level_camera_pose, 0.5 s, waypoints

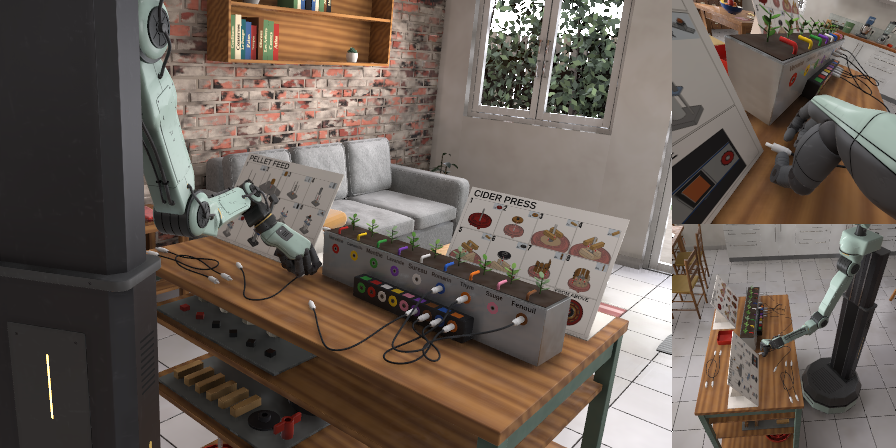R -63 607 1603, 19 94 29, 85 0 -53, 11, tips 22 35 128, 23 78 130, 8 53 90, -13 48 80. Base. Camera 1468, 2 28 96, 100 -5 0
R484652651519594529585500447011t500500500i500500500m500500500r500500500 B500500500

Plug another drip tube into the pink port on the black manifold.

R485656651519593530585500447011t500499500r500500499
